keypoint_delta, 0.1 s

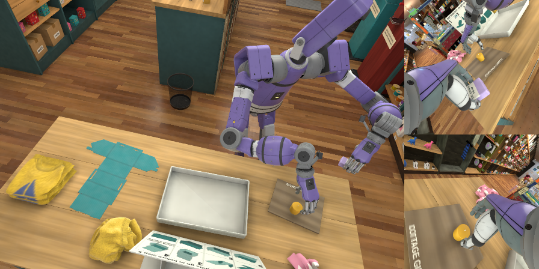R 486 945 456, 0 100 0, 28 0 -96, 65, tips 15 7 124, 21 87 126, 4 87 125, -12 88 122. L 701 880 602, 0 100 0, 65 0 76, 40, tips 15 -17 124, 21 -73 125, 4 -72 125, -13 -71 121. Base. Camera 1042, 6 77 63, 100 -8 0

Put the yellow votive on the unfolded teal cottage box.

R500533498499500504501500496t500500500i500500500m500501500r500500500 L500500500489500488509500510t500482496i500510498m500505499r500502500 B500500500
